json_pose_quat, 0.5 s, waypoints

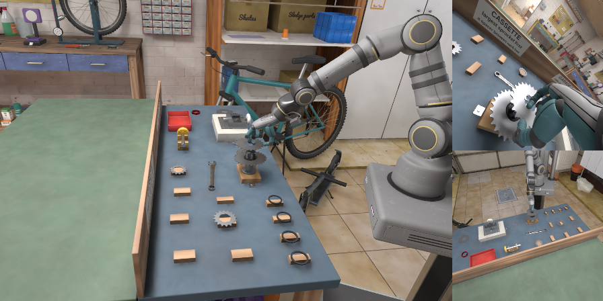R 523 -19 919, 0 -1 -100, 100 9 0, 14, tips 14 20 91, 15 57 92, 6 38 53. Base. Camera 401 853 1377, 22 -85 -48, -96 -29 6
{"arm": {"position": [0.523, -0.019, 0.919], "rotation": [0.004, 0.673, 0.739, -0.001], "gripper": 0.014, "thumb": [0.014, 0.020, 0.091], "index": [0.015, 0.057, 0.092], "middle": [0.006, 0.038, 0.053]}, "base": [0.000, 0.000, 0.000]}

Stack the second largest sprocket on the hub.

{"arm": {"position": [0.516, -0.015, 0.908], "rotation": [0.001, 0.673, 0.739, -0.001], "gripper": 0.000, "thumb": [0.015, 0.032, 0.086], "index": [0.017, 0.043, 0.085]}}
